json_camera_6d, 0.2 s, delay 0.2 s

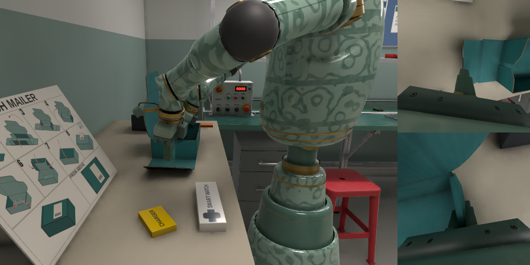R -94 14 1182, -46 85 28, 7 -28 96, 9. L -87 67 804, -11 86 50, 26 -46 85, 0. Base. Camera 361, 1 -96 -28
{"right": {"position": [-0.094, 0.014, 1.182], "rotation": [-0.888, -0.455, -0.073, 0.065, -0.281, 0.958], "gripper": 0.009}, "left": {"position": [-0.087, 0.067, 0.804], "rotation": [-0.959, -0.222, 0.175, 0.262, -0.464, 0.846], "gripper": 0.000}, "base": [0.000, 0.000, 0.000]}

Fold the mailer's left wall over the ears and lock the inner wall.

{"right": {"position": [-0.097, 0.025, 1.189], "rotation": [-0.866, -0.492, -0.089, 0.065, -0.288, 0.956], "gripper": 0.000}, "left": {"position": [-0.090, 0.087, 0.791], "rotation": [-0.988, -0.153, -0.023, 0.060, -0.513, 0.856], "gripper": 0.000}, "base": [0.000, 0.000, 0.000]}
